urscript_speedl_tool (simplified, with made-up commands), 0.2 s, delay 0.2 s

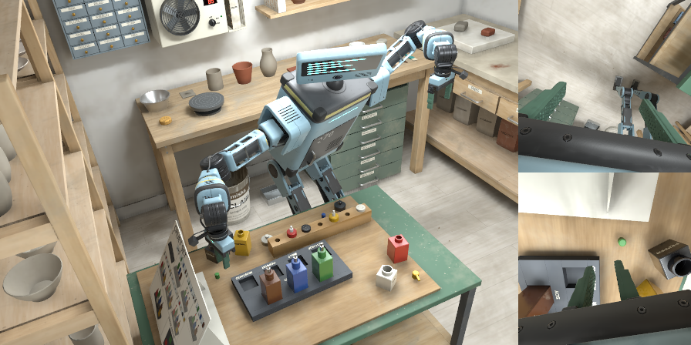R -239 1125 1085, -3 100 -1, -61 -1 79, 30. L 659 961 1757, 0 100 0, -78 0 -62, 110. Base. Camera 1238, -6 58 81, 99 10 0

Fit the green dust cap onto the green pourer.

right: speedl(in_tool([0.020, 0.033, 0.108, -0.03, -0.03, 0.23]), a=5)
right: rq_move(185)
left: speedl(in_tool([0.000, 0.000, 0.000, 0.00, 0.00, 0.00]), a=5)
left: rq_move(0)
set_base([0.000, 0.000, 0.00])
